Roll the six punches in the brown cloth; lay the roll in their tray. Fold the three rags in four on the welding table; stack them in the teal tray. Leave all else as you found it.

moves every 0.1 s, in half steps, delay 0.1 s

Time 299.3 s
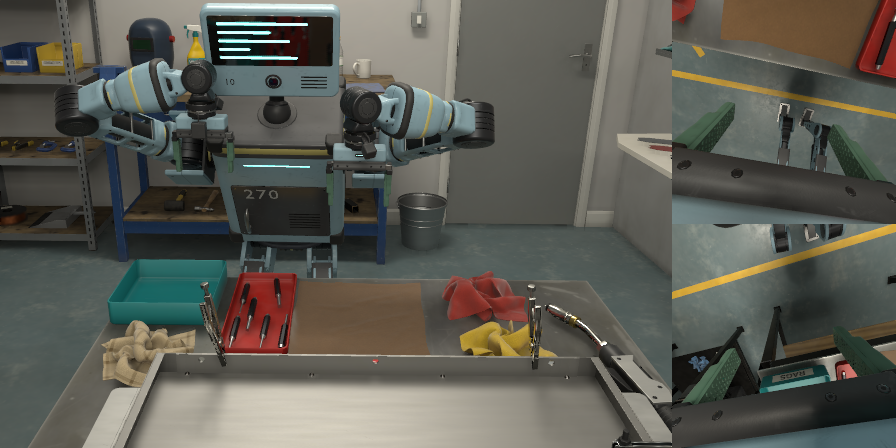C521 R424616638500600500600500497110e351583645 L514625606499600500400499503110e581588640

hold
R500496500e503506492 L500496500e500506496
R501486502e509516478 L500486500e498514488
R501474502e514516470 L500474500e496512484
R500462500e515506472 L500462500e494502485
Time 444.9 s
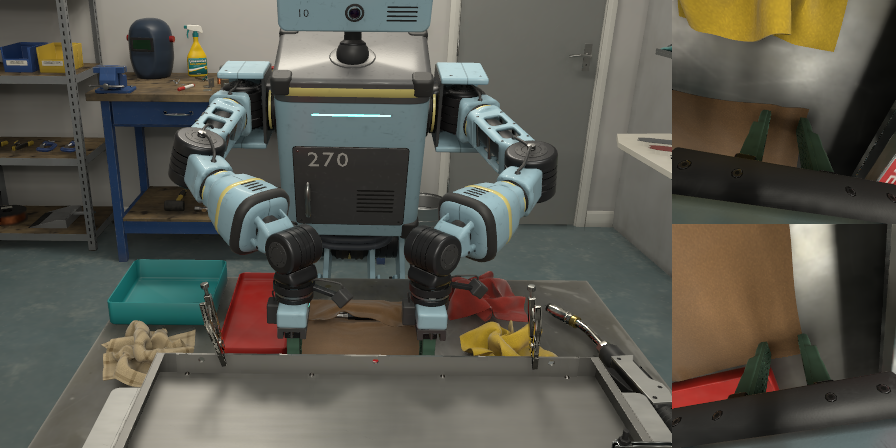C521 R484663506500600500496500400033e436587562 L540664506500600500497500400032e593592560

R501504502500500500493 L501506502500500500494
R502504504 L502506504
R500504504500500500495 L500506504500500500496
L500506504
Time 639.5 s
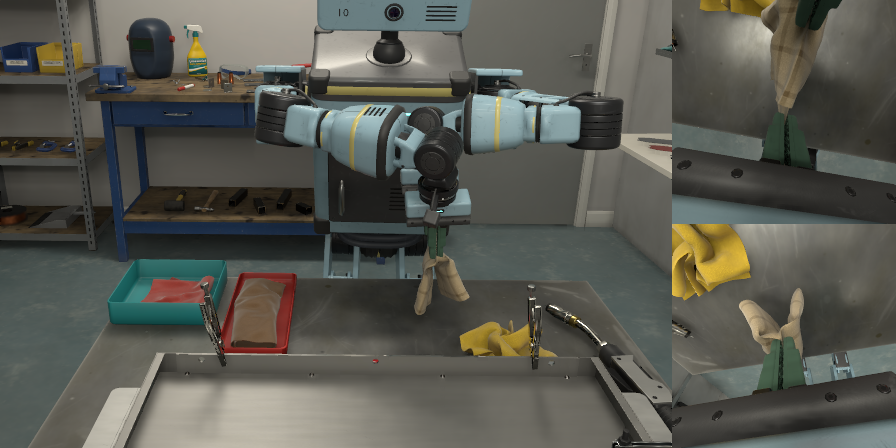C521 R548627544508596526400508503002e476569566 L549628570506598480400507504003e621569565

R460540501500500482500 L460540501501500484500
R454540502500500482500 L454540502500498482500
R455534501501500484500 L454532502499500485500
R457528500500500487500 L456526502500500487500
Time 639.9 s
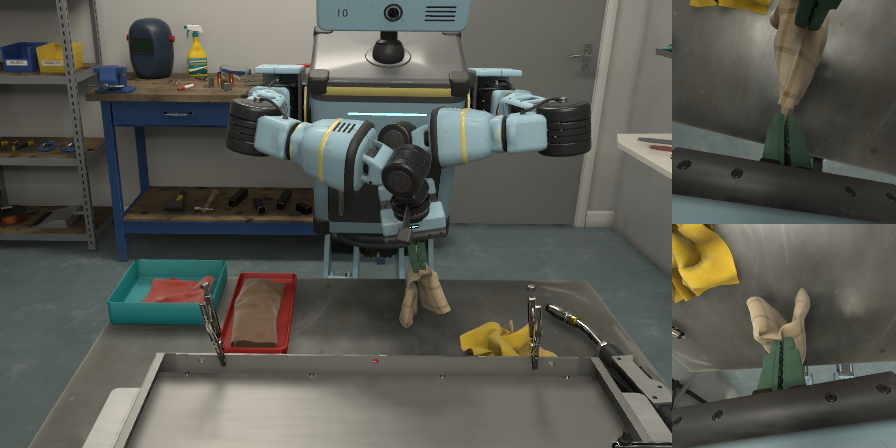C521 R539635544520595526402519503002e463572565 L540636571518596480402519504003e606571561

R455526501500500487500 L456526502500500487500
R454524502500500487500 L455526501500500487500
R454526502500500487500 L454524502498500488500
R455530501501500488500 L455528501499500489500
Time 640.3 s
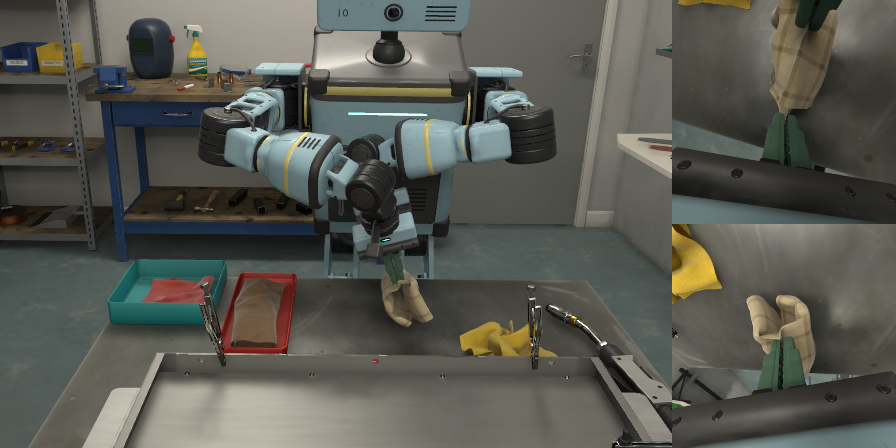C521 R530640544529592525404529503002e449578567 L531641571528594479404529504003e590574560

R458532501499500489500 L458532501500500491500
R460534501499500489500 L458534501500500491500
R460536501500500491500 L458534501500500491500
R460536501500500491500 L462534501500500491500
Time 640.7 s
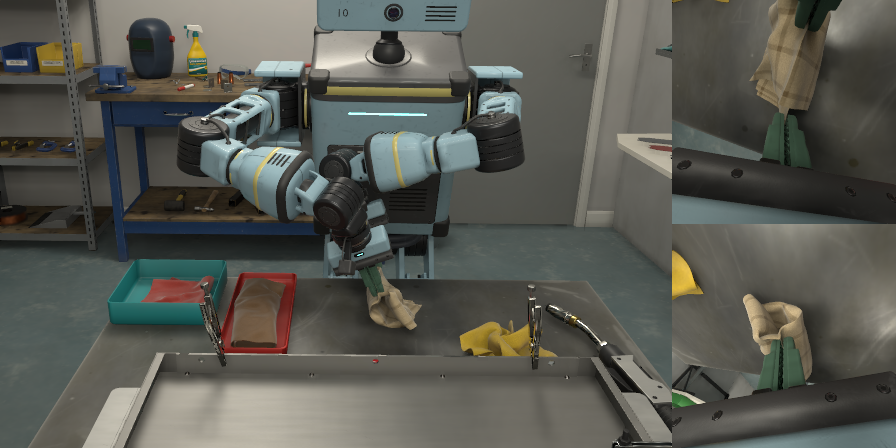C521 R521647545537590525407537503002e438583570 L521648572535591479407537503003e576578562

R464532500500500491500 L465532502498502492500
R467530501501500493500 L467530501499502494500
R469528500501500493500 L469528500499500494500
R473524500499500494500 L473524500500500496500
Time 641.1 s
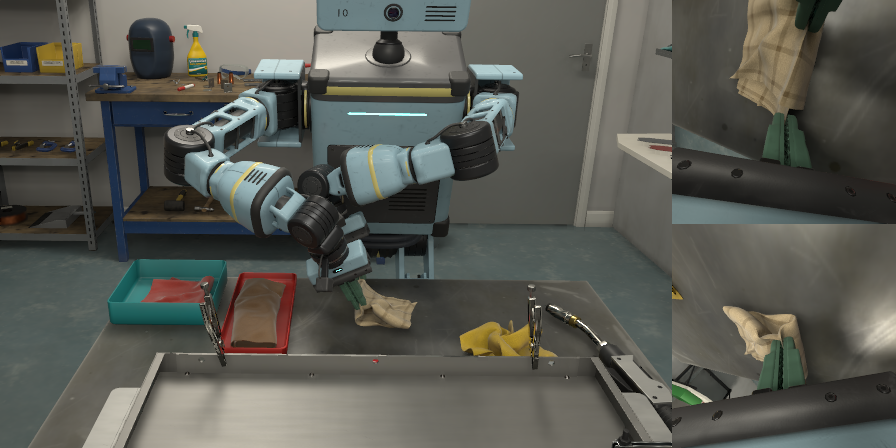C521 R512655545543587525410543503002e429590575 L513656572541589478410543503003e562584566

R479518499 L480516501500500496500e477522512
R488508499499500498500 L489508501
hold
hold
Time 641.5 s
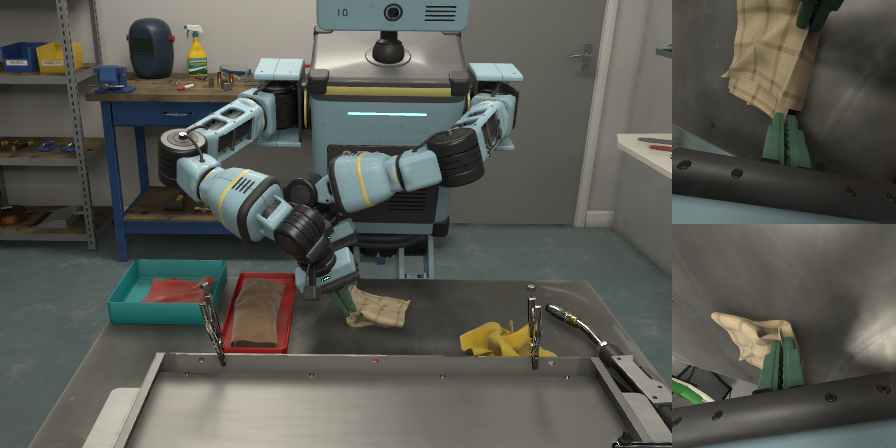C521 R509657545544586525411545503002e426591577 L510658572543588478411545503003e559587568

hold
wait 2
R500500500500500500510
R500500500500500500507 L500500500500500500506
L500500500501500502500
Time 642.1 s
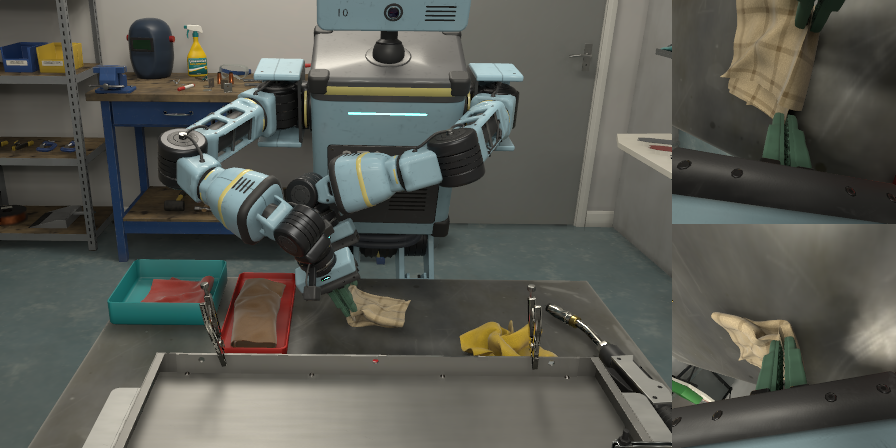C521 R509657545544586525411545503011e426591577 L510658572543588478410544503004e559587568

R500502500501500502503 L498500501501500502507
hold
R498500501499500503511 L497500499499500503507
R497500499500500504500 L497500499500500504500
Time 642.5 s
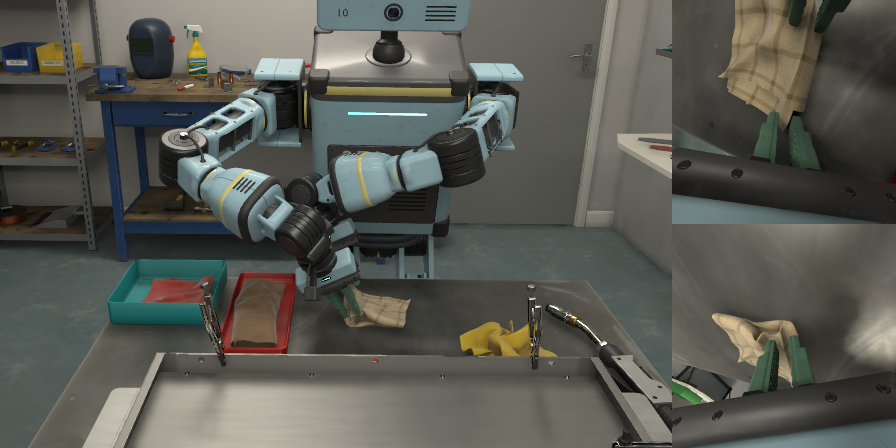C521 R509657545543587525410544503021e427591577 L510658572542588479410544504021e559587568

R497498499500500504509 L497500499500500504509
R496492500501500511500 L496494500501500511500
R491484500500500518507 L494486501500500518507
R490474498499500525500 L491476500499500525500
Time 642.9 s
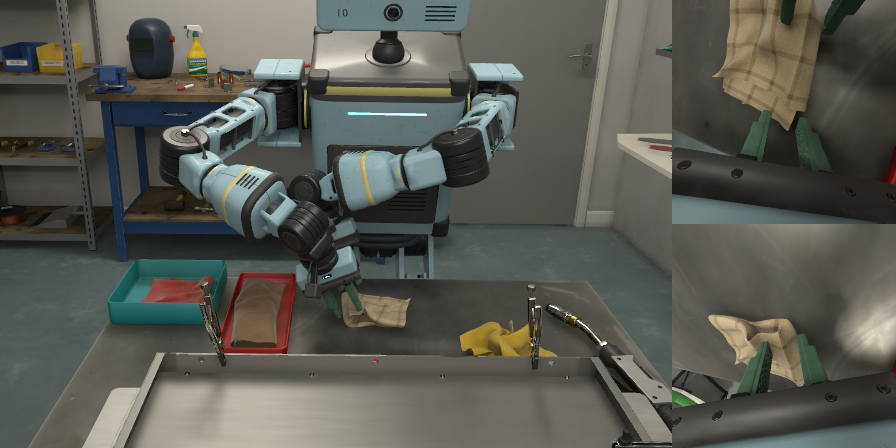C521 R508656545538589525408538503037e428590576 L509657572536591479407537504037e561587567

R491470500500500531503 L493470499500500531503
R496470500500500531500 L496470500502500530500
R500474500500500527500 L498474501503500528500
R500480500500498522500 L500480500500500522500
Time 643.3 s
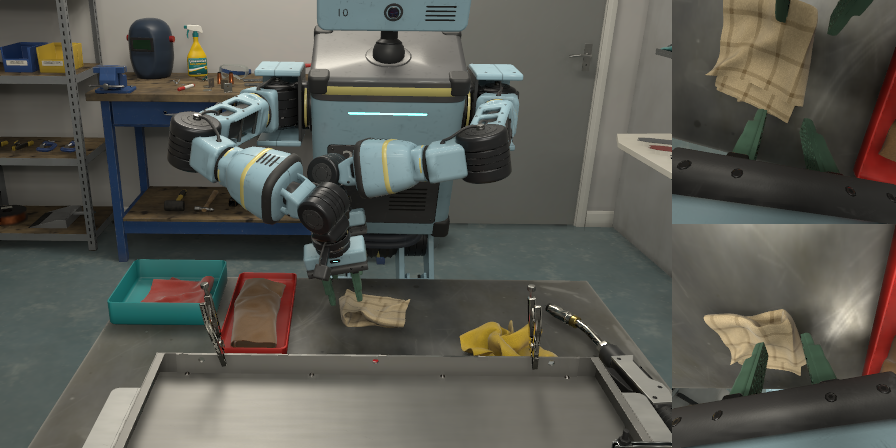C521 R507650545518595526402518504040e434582572 L508651572516597480402517504040e571584563

R499484498500500518500 L500484500499500516500
R500492500500500509500 L500492500
R500498500 L500496500501500502500
L500500500
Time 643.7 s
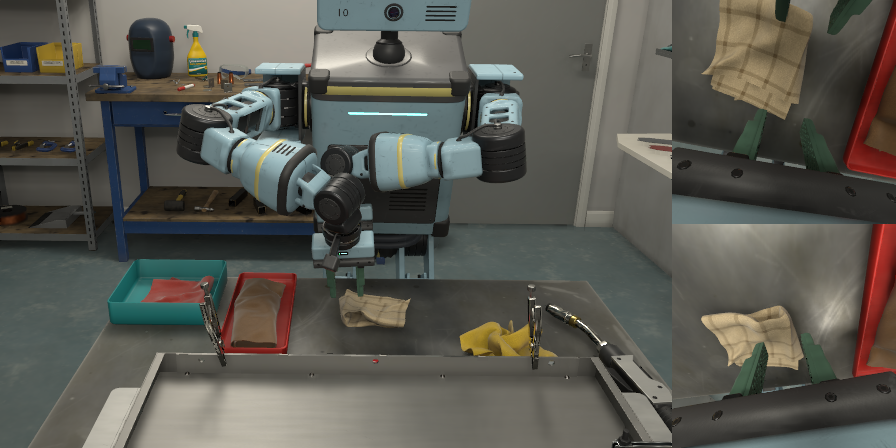C521 R507648545508596526400508503040e439577570 L508648572506598480400507504040e578583562

R500500500
hold
hold
R502506499500498500503 L501506493497498499503
R502512499501498497500 L501512484495498498500
